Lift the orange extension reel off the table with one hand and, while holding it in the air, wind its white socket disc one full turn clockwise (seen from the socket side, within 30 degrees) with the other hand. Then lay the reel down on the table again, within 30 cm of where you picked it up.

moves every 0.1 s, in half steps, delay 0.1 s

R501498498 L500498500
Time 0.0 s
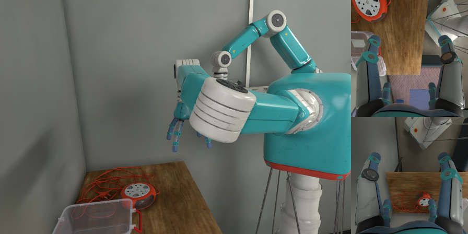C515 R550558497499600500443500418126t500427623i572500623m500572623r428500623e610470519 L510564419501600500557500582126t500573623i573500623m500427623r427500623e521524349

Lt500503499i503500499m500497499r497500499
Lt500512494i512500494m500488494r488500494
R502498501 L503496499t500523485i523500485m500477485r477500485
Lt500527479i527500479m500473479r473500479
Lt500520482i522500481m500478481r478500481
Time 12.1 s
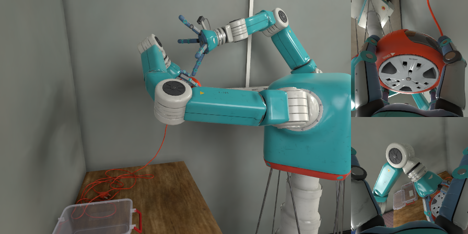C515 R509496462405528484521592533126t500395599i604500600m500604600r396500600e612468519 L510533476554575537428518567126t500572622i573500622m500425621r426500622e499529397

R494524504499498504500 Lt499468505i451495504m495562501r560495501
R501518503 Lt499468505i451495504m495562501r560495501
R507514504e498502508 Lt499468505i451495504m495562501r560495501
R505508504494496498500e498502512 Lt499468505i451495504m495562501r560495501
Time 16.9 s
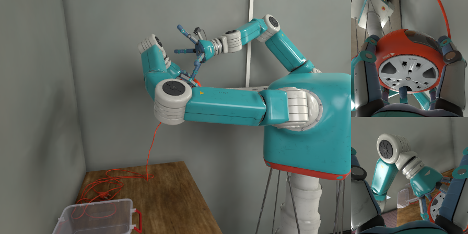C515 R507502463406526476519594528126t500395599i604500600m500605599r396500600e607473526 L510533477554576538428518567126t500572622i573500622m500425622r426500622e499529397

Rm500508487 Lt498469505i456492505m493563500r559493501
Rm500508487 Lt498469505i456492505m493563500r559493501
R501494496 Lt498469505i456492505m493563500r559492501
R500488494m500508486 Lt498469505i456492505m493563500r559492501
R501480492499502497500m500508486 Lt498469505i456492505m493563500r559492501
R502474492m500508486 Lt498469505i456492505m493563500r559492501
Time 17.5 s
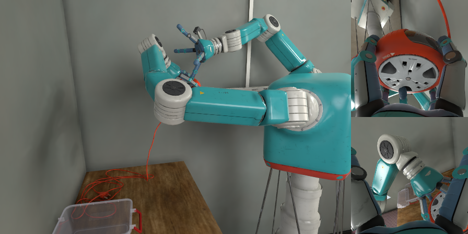C515 R507502463406526476519594528126t500395599i604500600m500605599r396500600e607473526 L510533477554576538428518567126t500572622i573500622m500425622r426500622e499529397

R510470495503504497500m500503496 Lt498469505i456492505m493563500r559492501
R518464497508506494500m500501498e530472472 Lt498469505i457492505m493563500r559492501
R527456496511508491500m500501499 Lt498469505i457492505m493563500r559492501
R534452492514510490500m500501499 Lt498469505i457492505m493563500r559492501
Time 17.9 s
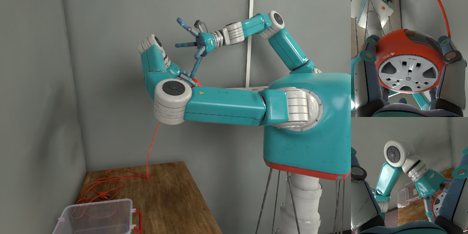C515 R508496462407529479523593529126t500395599i604500600m500605600r396500600e611469521 L509533477554575537428518567126t500572622i573500622m500425622r426500622e499529397

R547454492512508489500 L501506492t498469505i457492505m493563500r559492501
R564456495509506492500e530484512 L499520485498500499500t498469505i457492505m493563500r559492501
R578462498506506494500e528488530 L495542471497498501500t498469505i457492505m493563500r559492501
R584468500506506494500e528488532 L493566456494498504500t498469505i457492505m493563500r559492501
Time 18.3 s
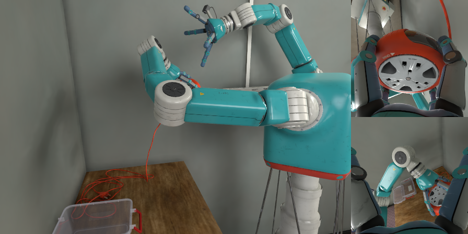C515 R518487461408537487531588535126t500395599i604500600m500604601r396500600e618464519 L509535475554576537428519567126t500572622i573500622m500425622r426500622e499530395

R585476498506504496500e526490531 L490580444492498506500t498469505i457492505m493563500r558492501
R587482498504504495500e531490529 L489584444492496506500t498469505i457492505m493563500r558492501
R585488502504504495500e527494528 L490584446492496506500t498469505i457491505m493563500r558492501
R579490502e522496524 L492582447489496507500t498469505i457491505m493563500r558492501
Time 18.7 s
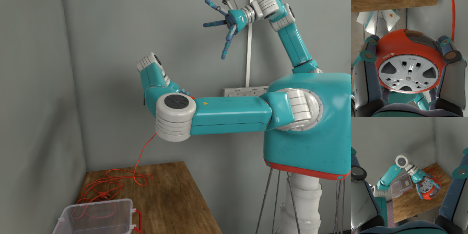C515 R534482461409541492535586538126t500395599i604500600m500604600r396500600e625462526 L507550466551579535426519564126t500572622i573500622m500425622r426500622e501537383

R563494501503502499500e512498521 L492582447487496508500t498469505i457491505m493563500r558492501
R544496501501502498500e506500513 L489584448487496508500t498469505i457491505m493563500r558492501
R523498499501502498500e500500506 L489584448486494510500t498469505i458491505m493563500r558492501
R509498499 L491584449486494512500t498469505i458491505m493563500r558492501
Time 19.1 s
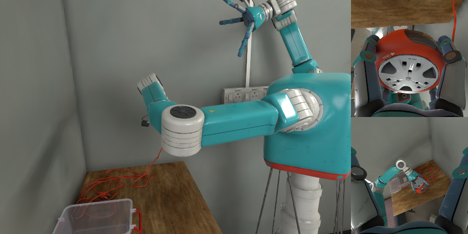C515 R549481461410543494537584538126t500395599i604500600m500604600r396500600e628461531 L505569455545584530423520560126t500572622i573500622m500425622r426500622e505541372

L493584449486492512500t498469505i458491505m493563500r558492501
L492586451484492512500t498469505i458491505m493563500r558492501
L492586453482492515500t498469505i458491505m493563500r558491501
L493586456482490515500t498469505i458491505m493563500r558491501
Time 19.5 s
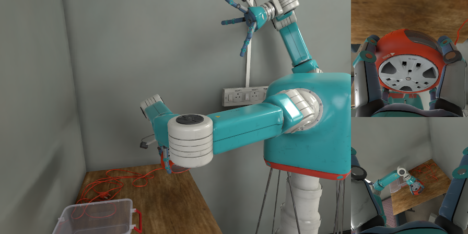C515 R551481461410543495538584538126t500395599i604500600m500604600r396500600e628461531 L502591443535591521417520553126t500572622i573500622m500425622r426500622e509544363

L493586456482490517500t498469505i458491505m493563500r558491501
L494588460482490517500t498469505i458491505m493563500r558491501
L496584467484490516500t498469505i458491505m493563500r558491501
L498576474487492515500t498469505i458491505m493563500r558491501
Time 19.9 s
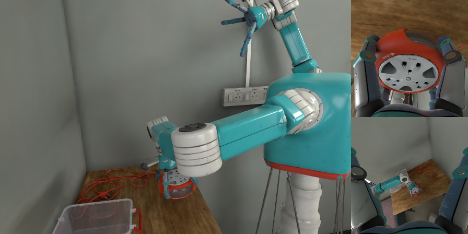C515 R551481461410543495538584538126t500395599i604500600m500604600r396500600e628461531 L500611433522597511411515544126t500572622i573500622m500425622r426500622e511548360

L497560482491494510500t498469505i458491505m493563500r558491501
L499540491t498469505i458491505m493563500r558491501
L501520496t498469505i459491505m493563500r558491501
Lt498469505i459491505m492563500r558491501
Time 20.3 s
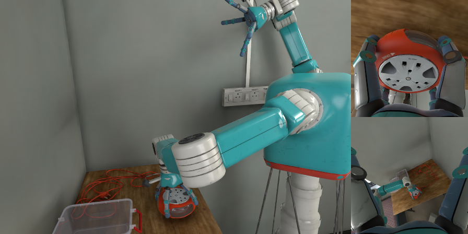C515 R551481461410543495538584538126t500395599i604500600m500604600r396500600e628461531 L499625429515599505409512539126t500572622i573500622m500425622r426500622e512553360

L500496500499500502500t498469505i459491505m492563500r558491501
Lt498469505i459491505m492563500r558491501
Lt498469505i459491505m492563500r558491501
L502498501t498469505i459490505m492563500r558491501
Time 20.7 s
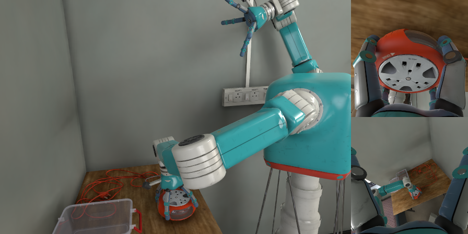C515 R551481461410543495538584538126t500395599i604500600m500604600r396500600e628461531 L499626429514599504408512539126t500572622i573500622m500425622r426500622e512554360

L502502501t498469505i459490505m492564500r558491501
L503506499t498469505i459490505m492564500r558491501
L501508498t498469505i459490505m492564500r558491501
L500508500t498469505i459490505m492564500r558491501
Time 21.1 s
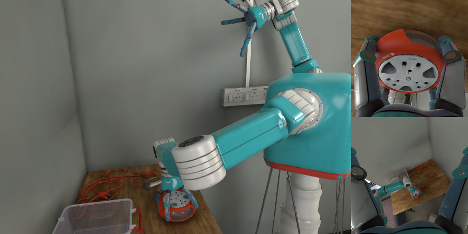C515 R551481461410543495538584538126t500395599i604500600m500604600r396500600e628461531 L499628429514599504408512539126t500572622i573500622m500425622r426500622e512554360

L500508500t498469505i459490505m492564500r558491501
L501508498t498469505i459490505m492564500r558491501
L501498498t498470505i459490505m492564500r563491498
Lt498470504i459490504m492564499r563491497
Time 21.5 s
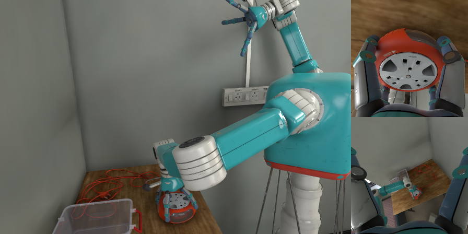C515 R552481461410543495538584538126t500395599i604500600m500604600r396500600e628461531 L499628430514599505408511539126t500571623i573500622m500425622r428500623e512555361

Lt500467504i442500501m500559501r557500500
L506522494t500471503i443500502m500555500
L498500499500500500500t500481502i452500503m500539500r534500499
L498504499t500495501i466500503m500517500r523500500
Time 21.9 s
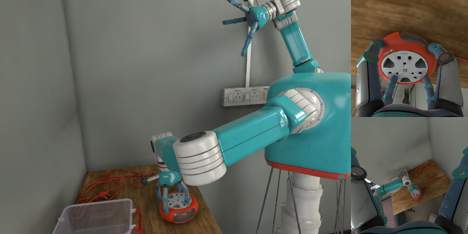C515 R552481461410543495538584538126t500395599i604500600m500604600r396500600e628461531 L497622430514599506409511539088t500554627i563500625m500454628r449500627e511553361

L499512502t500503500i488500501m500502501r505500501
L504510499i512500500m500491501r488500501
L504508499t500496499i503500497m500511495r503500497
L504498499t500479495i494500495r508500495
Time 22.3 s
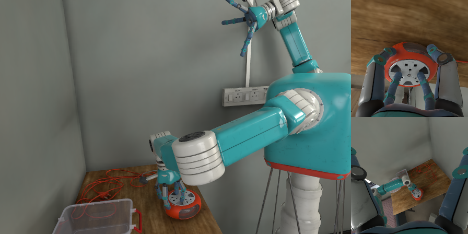C515 R552481461410543495538584538126t500395599i604500600m500604600r396500600e628461531 L496621431515599506409511539070t500551627i542500628m500468627r467500628e511552360

L504484499t500481496i492500496m500510496r509500496
L503458499t500493497i499500498m500497499r499500498
L501438498t500509500i510500500m500484502r487500501
L500422500t500523501i521500500m500470502r473500501
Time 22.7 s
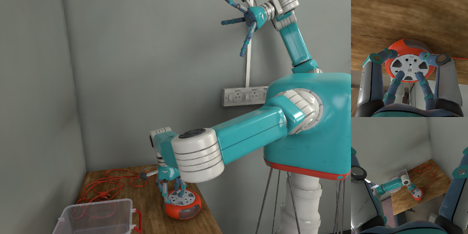C515 R551481461410543495538584538126t500395599i604500600m500604600r396500600e628461531 L497616430515599506408511539047t500535623i539500624m500475623r471500624e511550360

L500414500t500529501i528500500m500463501r466500501
L502428501t500530498i531500495m500462497r464500497
L502450501t500530491i531500489m500464490r466500490
L501472498t500528486i528500485m500469485r469500485
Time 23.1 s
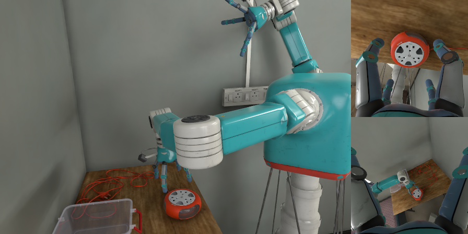C515 R551481461410543495538584538126t500395599i604500600m500604600r396500600e628461531 L497601431514599506408511539122t500569624i571500623m500434624r433500624e511542358

Lt500518488i517500489
Lt500509493m500488492
Lt500504496
Lt500502498
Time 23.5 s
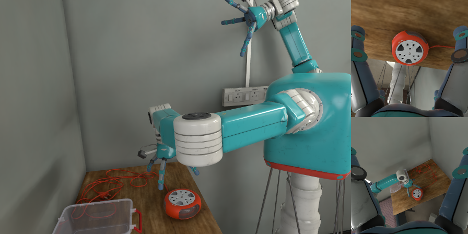C515 R551481461410543495538584538126t500395599i604500600m500604600r396500600e628461531 L497598430514599506409511539126t500591611i591500611m500410612r409500612e511541358

hold
hold
L500500500
hold
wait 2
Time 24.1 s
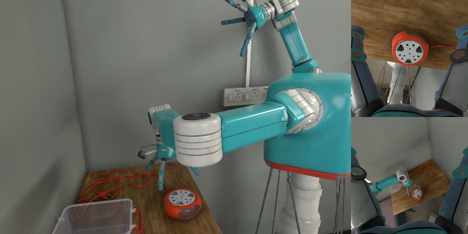C515 R551481461410543495538584538126t500395599i604500600m500604600r396500600e628461531 L497599430515599506409511539126t500593609i591500611m500408611r408500611e511541358

hold
hold
hold
hold
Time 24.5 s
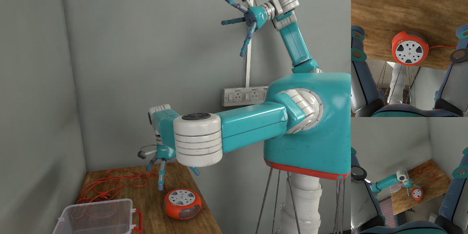C515 R551481461410543495538584538126t500395599i604500600m500604600r396500600e628461531 L497599430515599506409511539126t500593609i591500611m500408611r408500611e511541358

hold
hold
hold
hold
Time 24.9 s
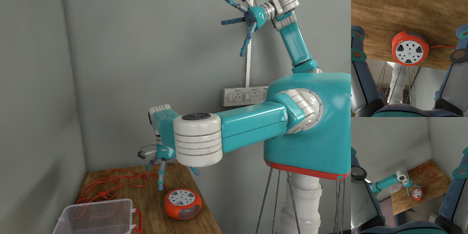C515 R551481461410543495538584538126t500395599i604500600m500604600r396500600e628461531 L497599430515599506409511539126t500593609i591500611m500408611r408500611e511541358

done
